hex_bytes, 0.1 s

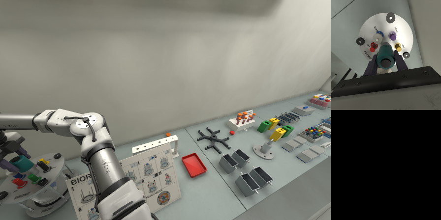R -592 430 252, 2 100 0, -12 0 99, 43. Base. Camera 700, 0 56 83, 100 0 0

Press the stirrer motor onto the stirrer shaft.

7FC7FF820800800800B31800800800
